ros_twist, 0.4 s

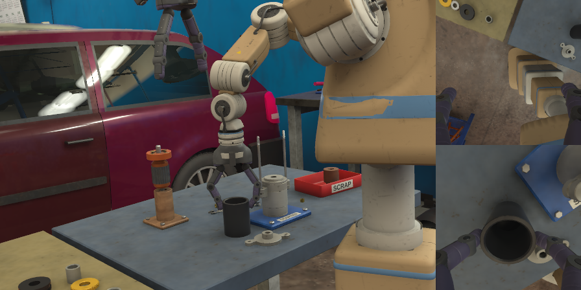R 372 -87 76, 0 0 -100, -91 -41 0, 57, tips 0 -37 146, 0 36 146. L 301 241 426, 0 0 -100, 0 -100 0, 126, tips 0 75 146, 0 -74 147. Base. Camera -159 1047 470, 44 -88 -19, -90 -43 -7

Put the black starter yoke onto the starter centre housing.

right_twist: {linear: {x: 0.000, y: -0.002, z: 0.066}, angular: {x: 0.00, y: 0.00, z: -0.02}}
right_gripper: {position: 0.042}
right_thumb: {thumb_x: 0.000, thumb_y: 0.000, thumb_z: 0.000}
right_index: {index_x: 0.000, index_y: 0.000, index_z: 0.000}
left_twist: {linear: {x: 0.000, y: 0.000, z: 0.000}, angular: {x: 0.00, y: 0.00, z: 0.00}}
left_gripper: {position: 0.126}
left_thumb: {thumb_x: 0.000, thumb_y: 0.000, thumb_z: 0.000}
left_index: {index_x: 0.000, index_y: 0.000, index_z: 0.000}
cmd_vel: {linear: {x: 0.000, y: 0.000}, angular: {z: 0.000}}
